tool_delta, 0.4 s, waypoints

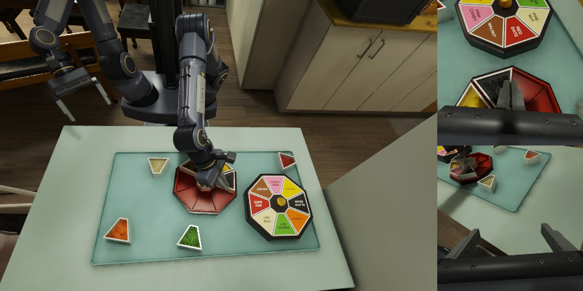R -370 567 475, 50 68 -54, -78 7 -62, 110. L 87 642 257, 51 83 -22, -40 0 -92, 2. Base. Camera 1479, 9 84 53, 99 -10 0

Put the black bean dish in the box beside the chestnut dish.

R500499500500500500500 L498500502500499500512 B500500500
